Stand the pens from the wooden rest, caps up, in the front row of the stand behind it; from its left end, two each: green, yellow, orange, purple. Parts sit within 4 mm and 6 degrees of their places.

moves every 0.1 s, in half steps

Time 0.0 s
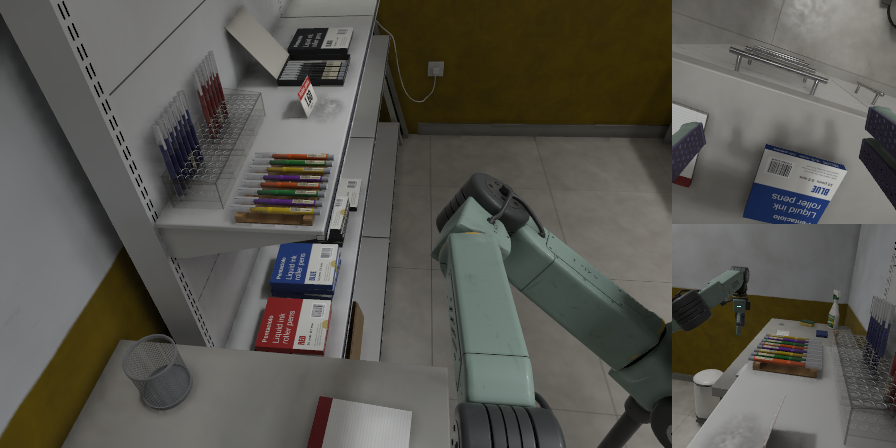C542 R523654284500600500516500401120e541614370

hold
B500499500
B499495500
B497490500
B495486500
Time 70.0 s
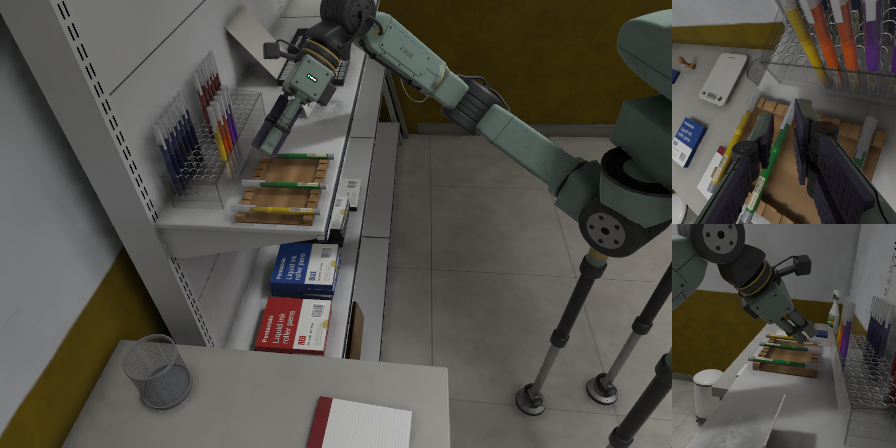C542 R464608413446566449475546585017e560630473

R510508448497504451500
R507510451498504453500
R503512453498504453500
R502512458498504453500
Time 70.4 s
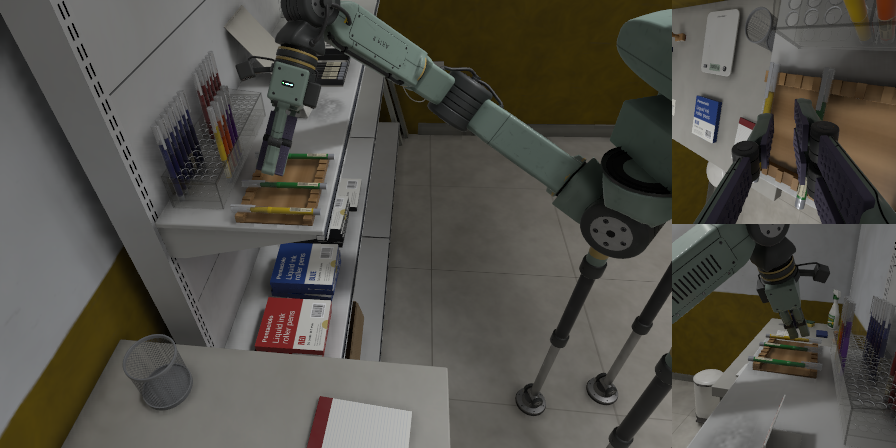C542 R466610404468579448493553585017e551619459

R500514462498504456500
R499514464499502460500
R500514472500502472500
R499512480500502487500
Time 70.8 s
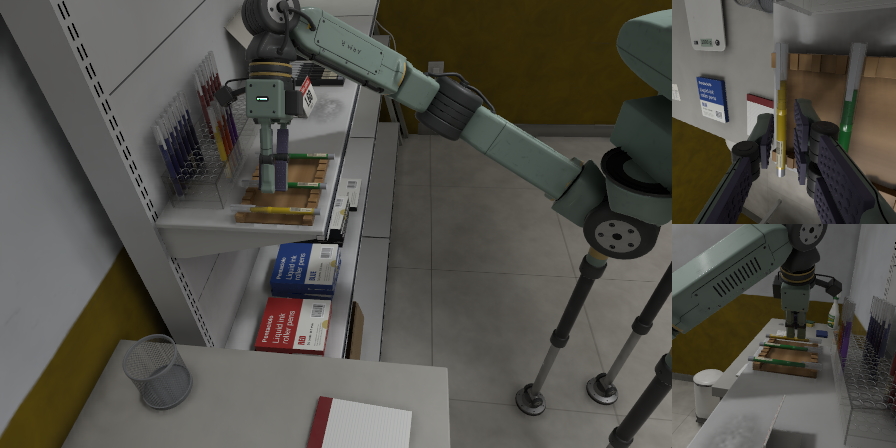C542 R466613396492585448512553584017e543614445

R498508488
R499506496500500500500
hold
hold
hold
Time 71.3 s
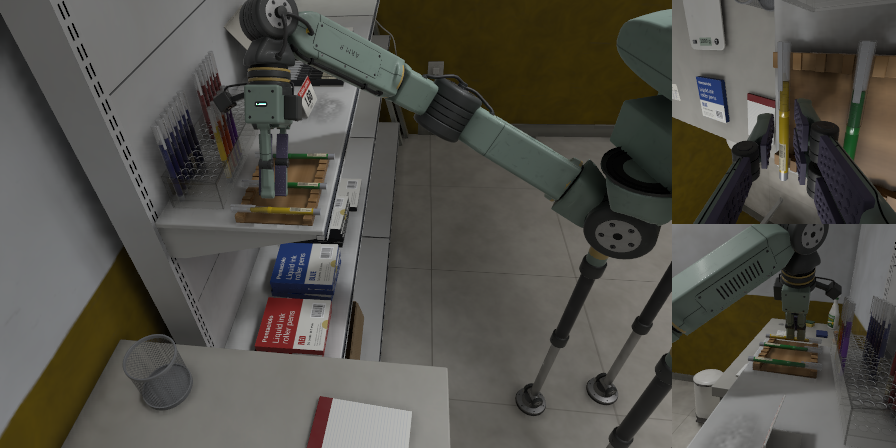C542 R466614395492585448512553584017e542615444

R498510494
R497522487
R497526487
R500520490
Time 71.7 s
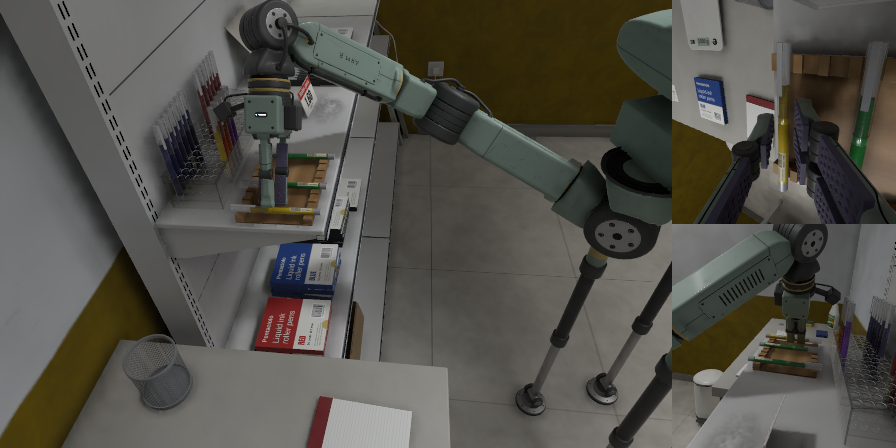C542 R465618393492585448512553584017e542617445

R499510493
R499504496499500498491
hold
R500500500500500500500
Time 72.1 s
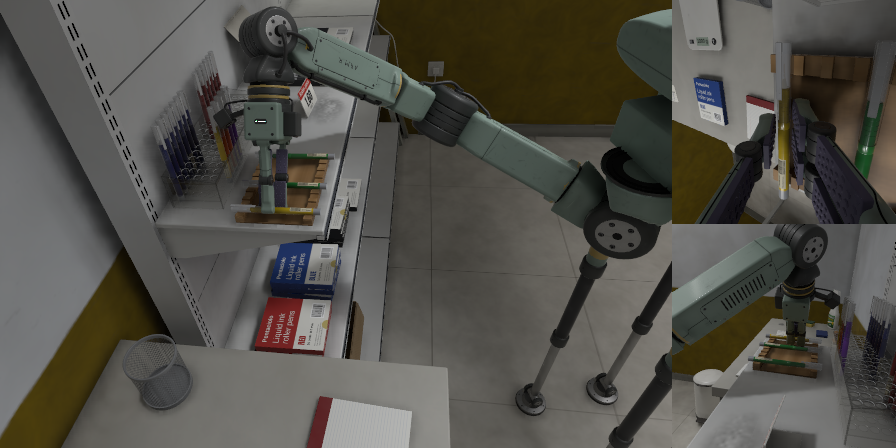C542 R465619392493585447512553584014e541618446

hold
hold
R500502500500500500496
R500500500
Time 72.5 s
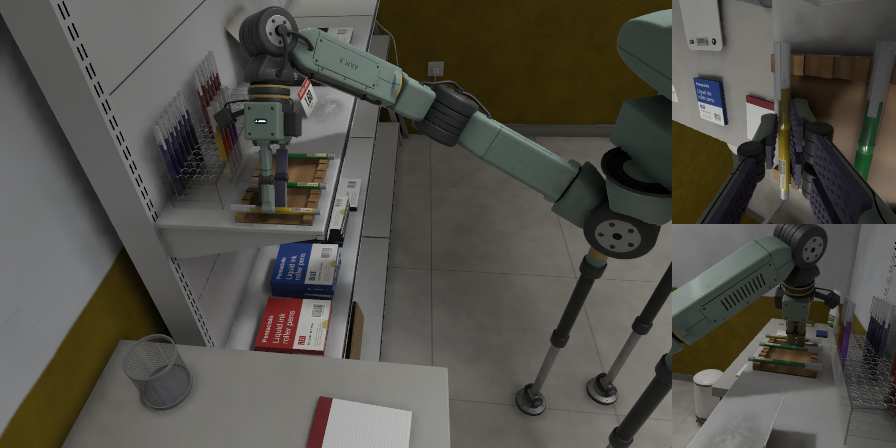C542 R465619392492585447512553584011e541618446

R500494503
R501486504503502503500
R501474514510508510500
R502464524517514517500
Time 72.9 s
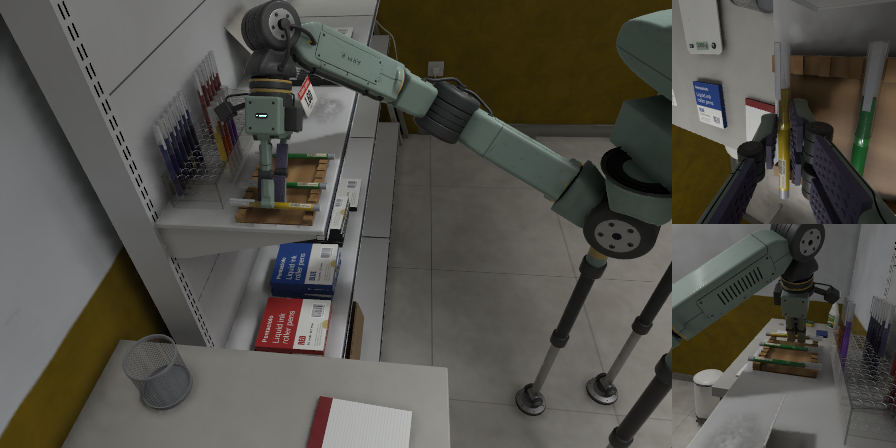C542 R465617393490585449513552584010e543615446

R502458532523520525500
R501456533530524530500
R498456532531526532500
R497458531531526532500e537464514
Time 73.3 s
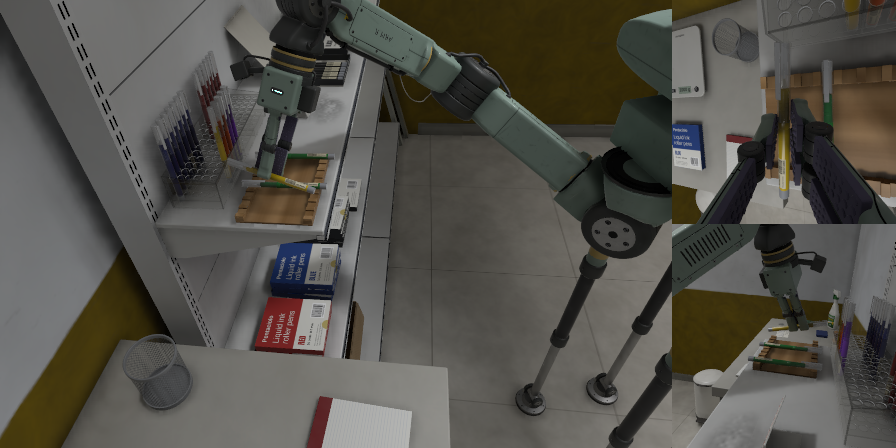C542 R465607400463589473519536591010e552606452

R492460532531528532500e523476507
R490460529531528532500e511486501
R486460524532528533500e499496496
R482464522532528533500e492500491
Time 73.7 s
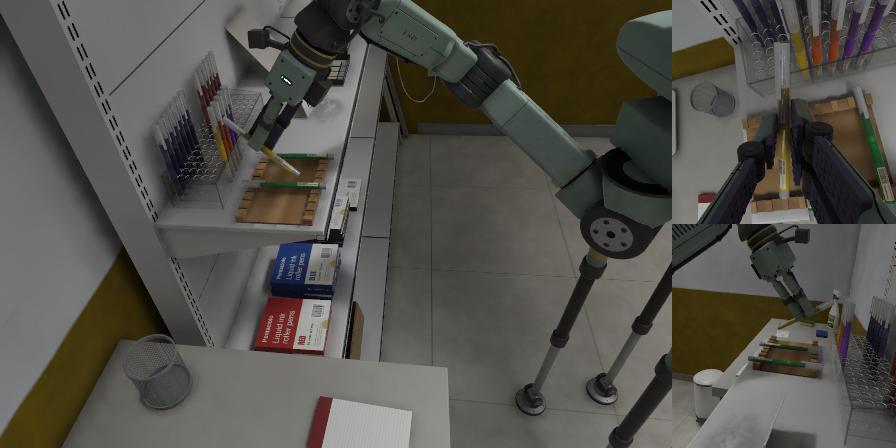C542 R463598407439580503531520593010e555603452

R478468518534528532500e491496486
R479472512532526530500e489496483
R478476508532526533500e486498480
R475480505532528533500e480504475
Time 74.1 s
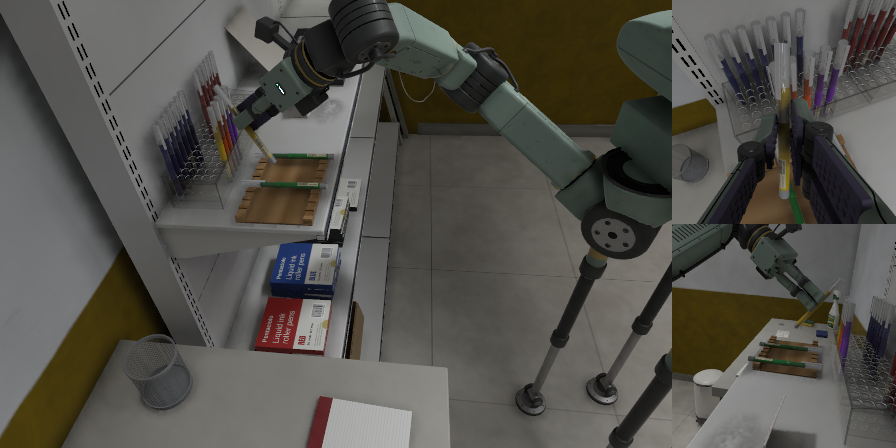C542 R459592410427562530544509589010e553603449

R476482502532528533500e473506470
R477488498531526532500e469512468
R477492493532526533500e473506463
R478496489532528530500e479498458
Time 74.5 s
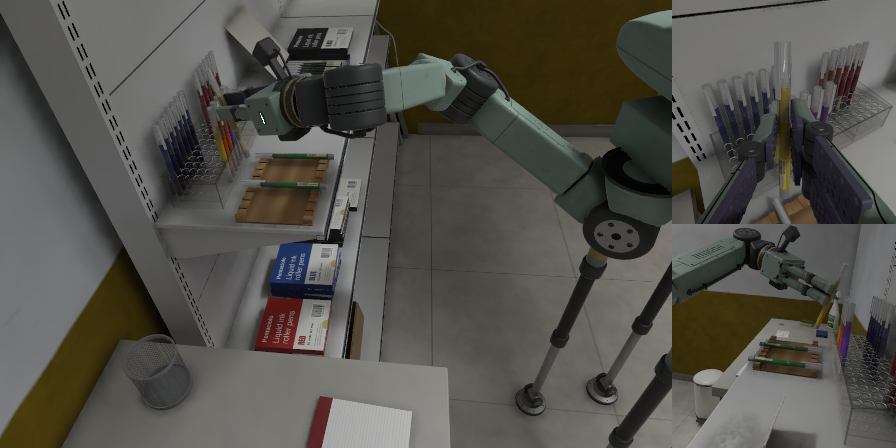C542 R453589410425528560563501578010e547604442

R480500488530526530500
R477504490527522527500
R473508496518514519500
R475510497509506508500
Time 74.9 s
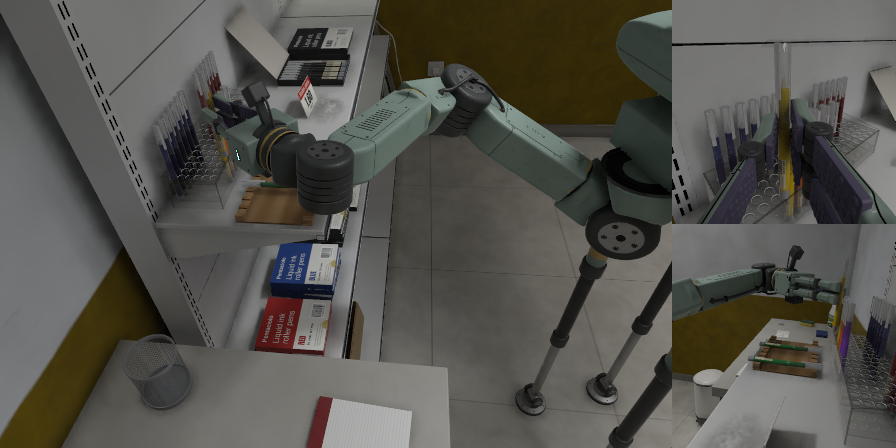C542 R448589408433502575575501567010e542605433

R483510501
R491510502500500500500
hold
hold
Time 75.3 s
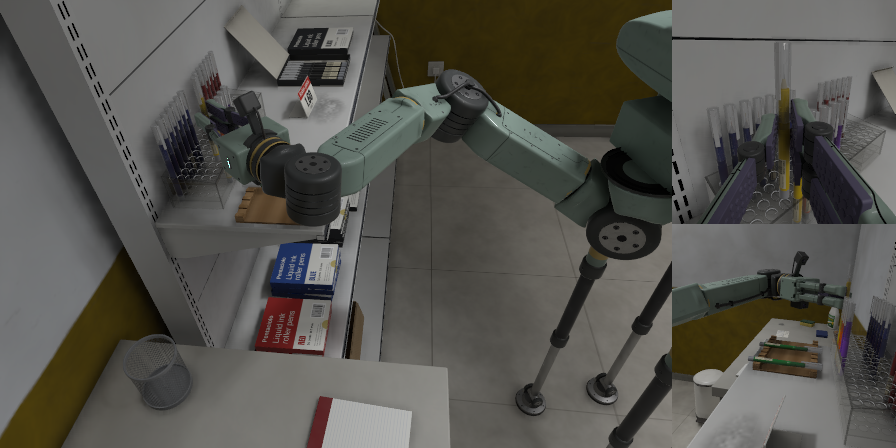C542 R445591408434500575575501566010e541606432

hold
R500502500
R503506500
R503508500
R501510502
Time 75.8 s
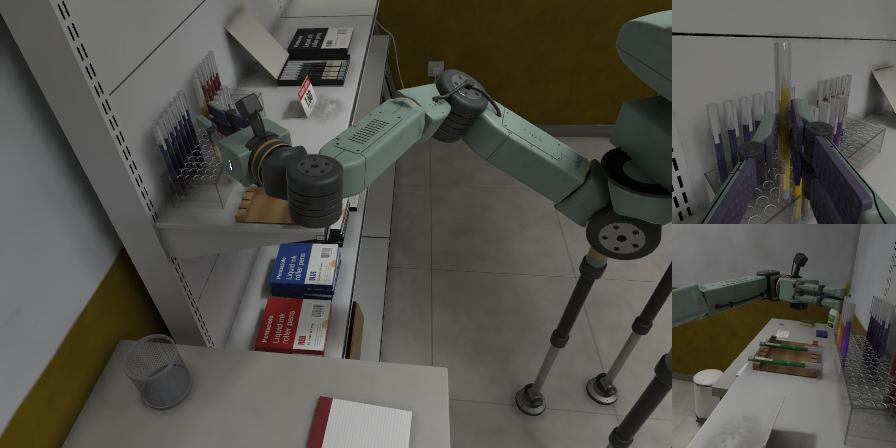C542 R446592408434500575575501566010e541606432

R500512500
R500512500
R500510500
R500510500
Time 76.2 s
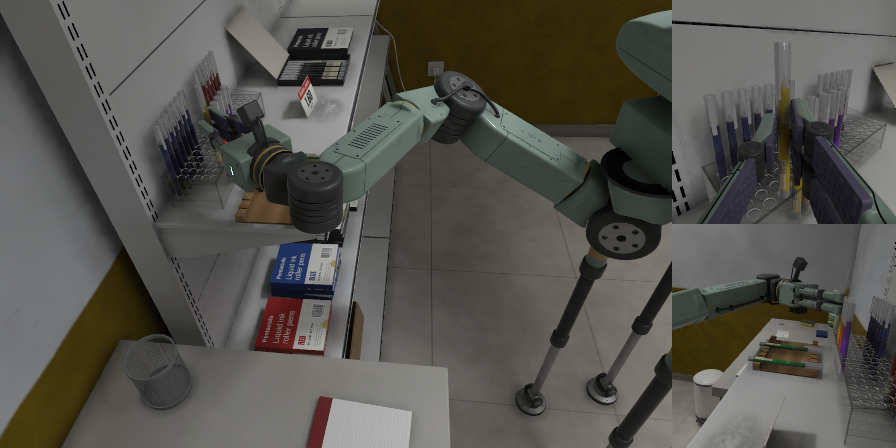C542 R446595408434500575575501566010e541607433

R500512500
R500512500
R500510500
R500510500
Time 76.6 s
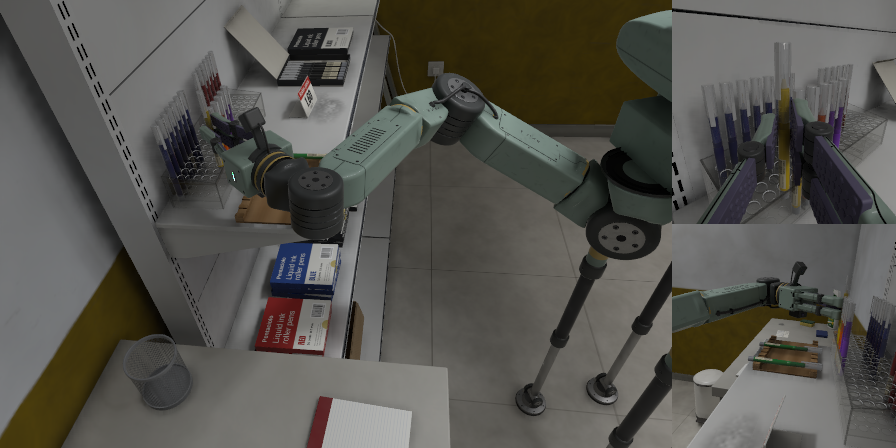C542 R446597408434500575575501566010e540608433

R500512500
R500512500
R499512498
R499512498
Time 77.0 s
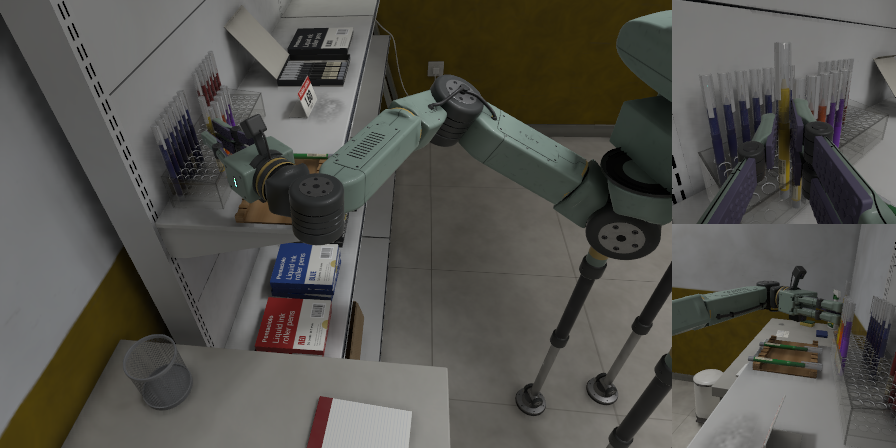C542 R446599408434500575575501566010e540610434

R500510500
R501510502
R500510500
R500512500
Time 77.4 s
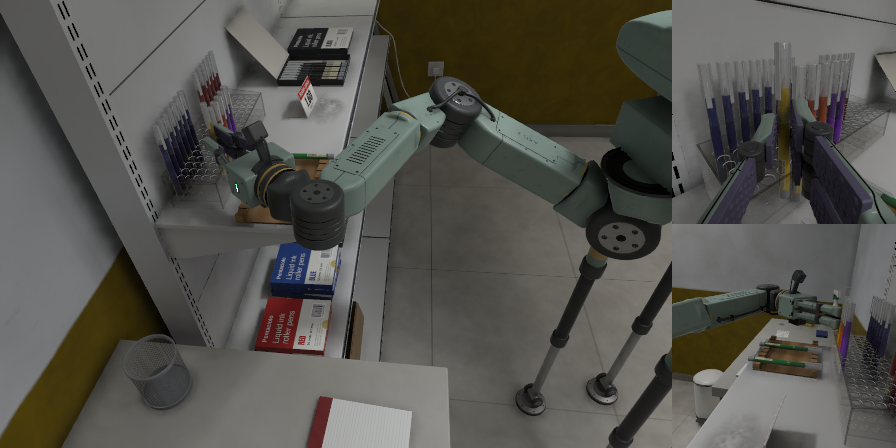C542 R446602408434500575575501566010e540610434

R500512500
R500512500
R500512500
R500510500
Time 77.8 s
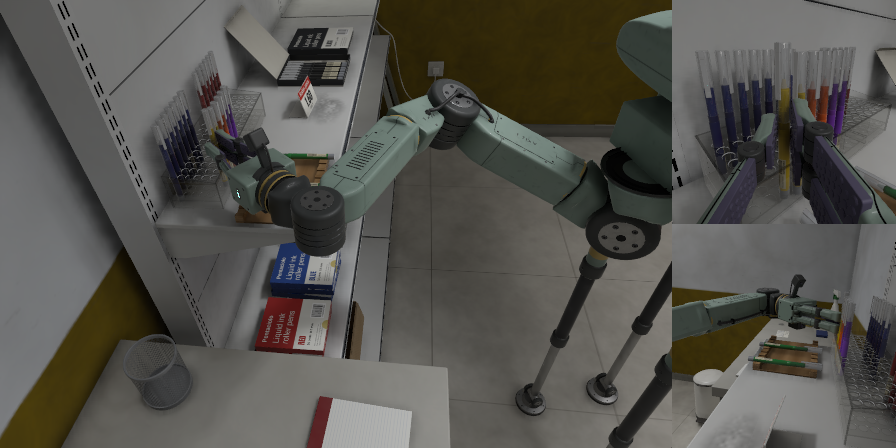C542 R446604408434500575575501566010e539612435

R500508500
R500506500
hold
hold
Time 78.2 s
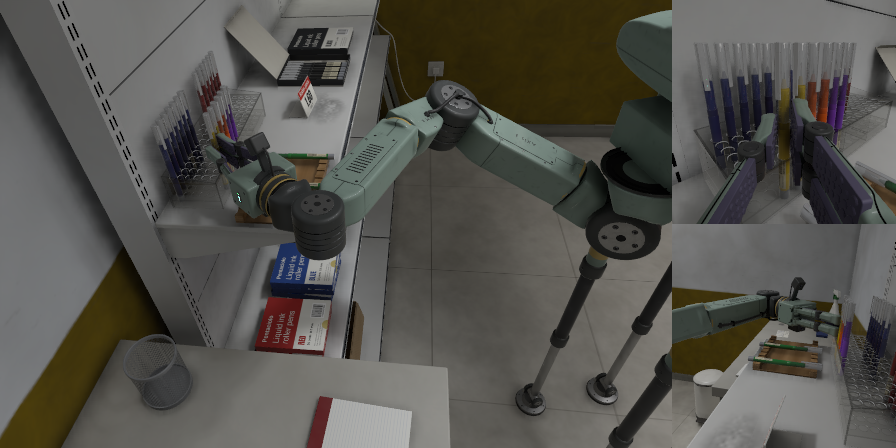C542 R446606408434500575575501566010e539612435

R500500500500500500510
R500500500500500500506
hold
hold
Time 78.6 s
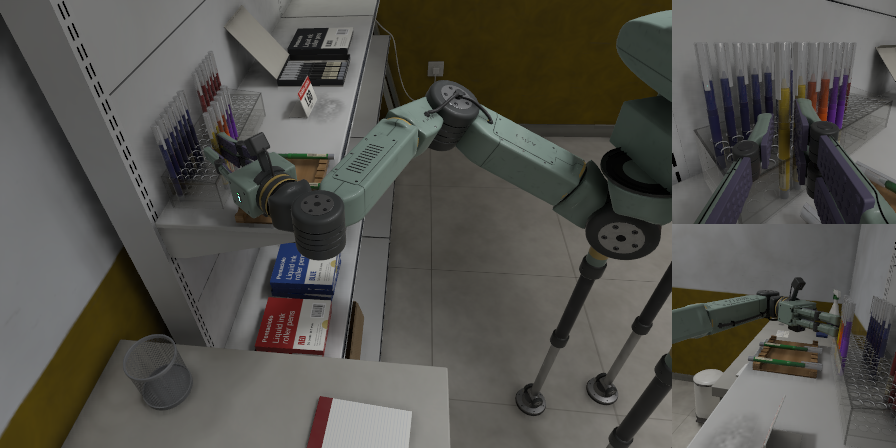C542 R446606408434500575575501566017e539612435

hold
R508500494
R517500486499498498500
R526502481488490489500
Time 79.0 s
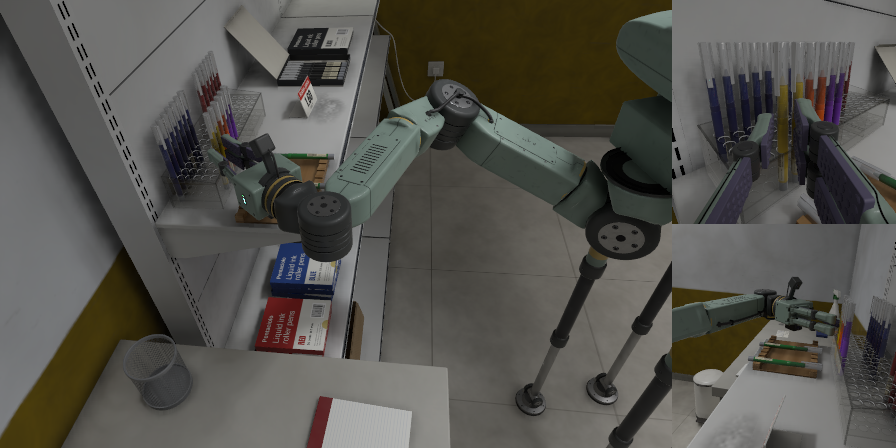C542 R448606406433502574574501567017e539612435

R534506485477482478500
R535506492472478471500
R529506497469476468500
R523506500469474468500
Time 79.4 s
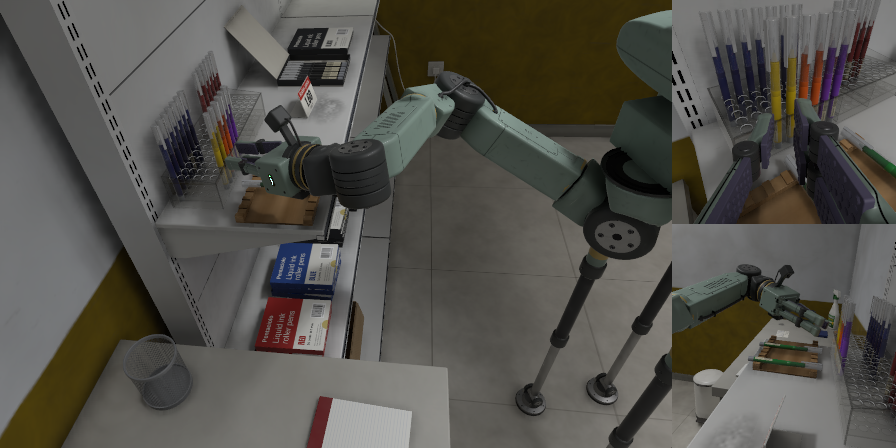C542 R455607404425532558561502579017e543612443

R525506503469472468500
R525504505469474468500
R523506507468474467500
R520508509468474467500
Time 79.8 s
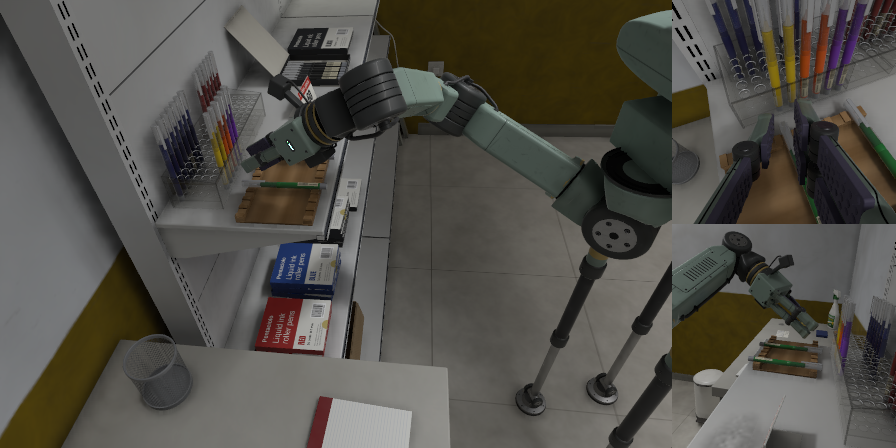C542 R461609405427561531545509589017e546616451

R520508512469474468500e510518525
R517506512469474468500e516504523
R516506510468474470500e511504517
R514506511466474468500e511500514
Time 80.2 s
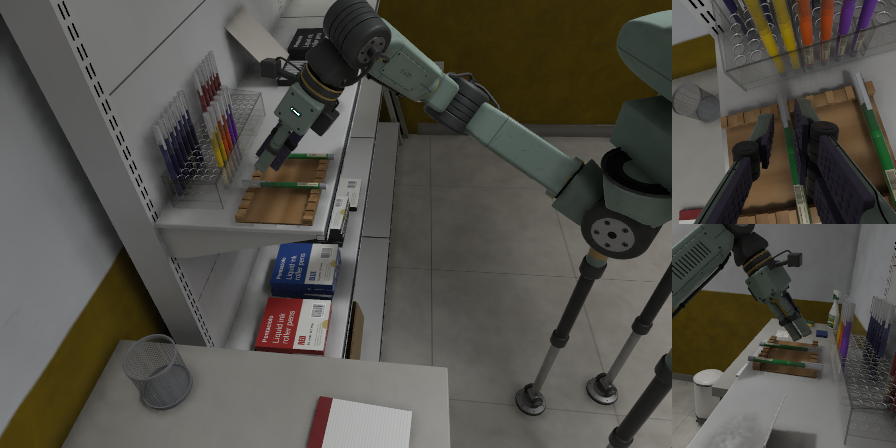C542 R465610407441581500530522593017e549619456

R512508511469474468500e505498506
R510506512469474468500e499500498
R509508511469472468500e495496491
R508508509469474468500e489492483
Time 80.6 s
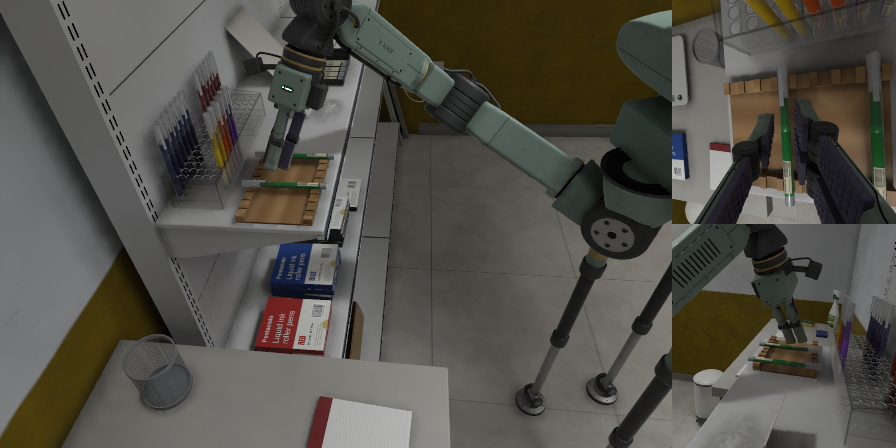C542 R467612410466589470518538591017e549618456

R506506508470474470500e487488477
R505506506473476473500e482490471
R502508506477482478500
R501510502485488484500
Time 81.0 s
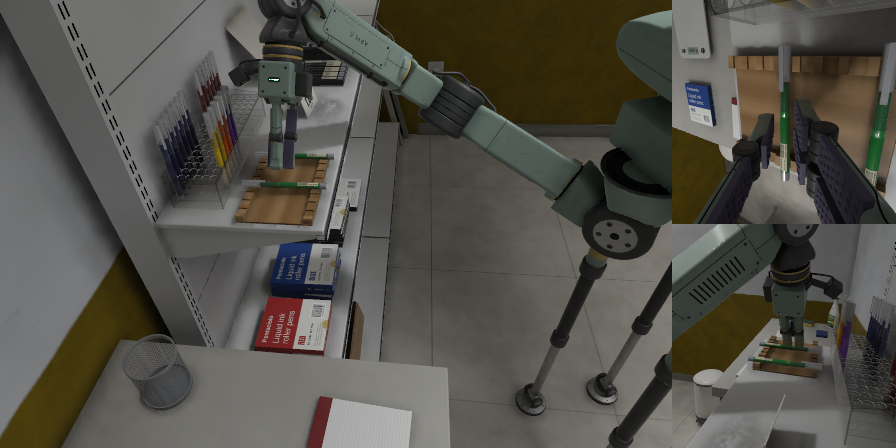C542 R468613411489585449513552584017e545617450

R500510497494494492500
R500506497
hold
hold
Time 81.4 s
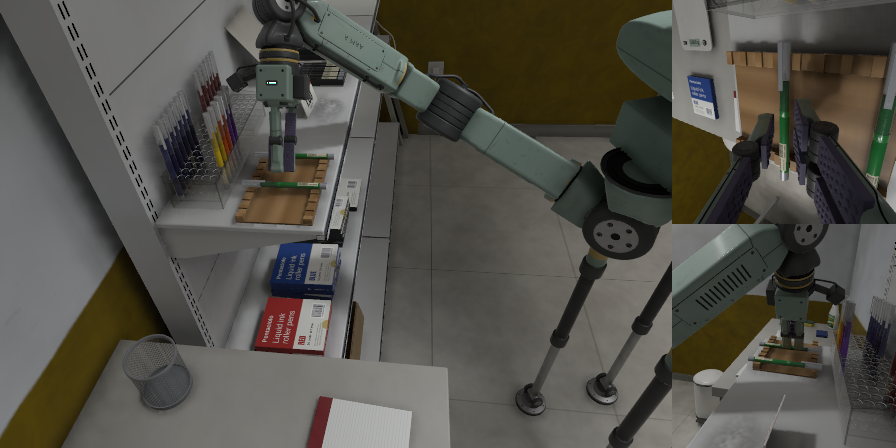C542 R468614411492585447512553584017e544618449

R498512494e503502507
R498522488e504504515
R499524486499500498500e506510513
R498520488
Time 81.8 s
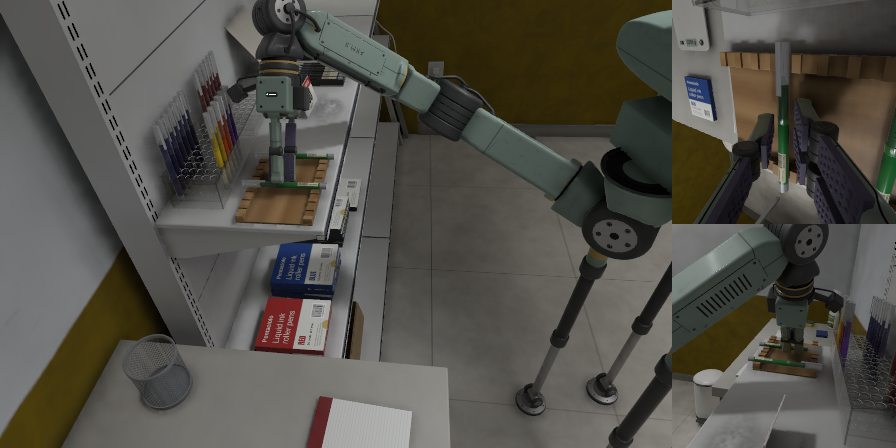C542 R467618408492585447513553584017e545619451

R499512493
R500506497500500500491
hold
hold
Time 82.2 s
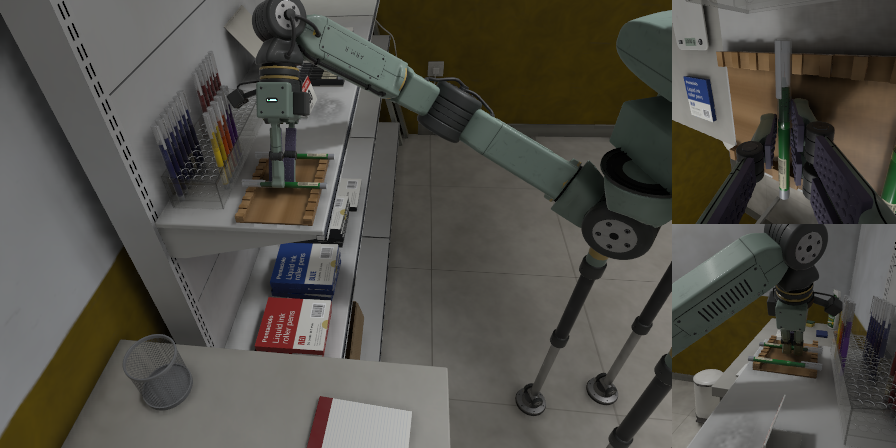C542 R467620408492585447513553584012e545620452

hold
hold
hold
R498498501
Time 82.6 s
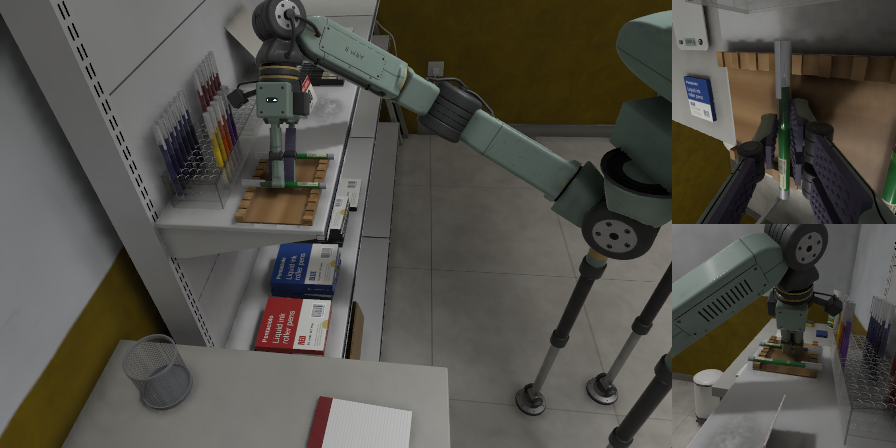C542 R467620408492585447513553584011e545620452

R498492501501500502500
R500486500503502503500
R500474500510508510500
R498464504517514517500
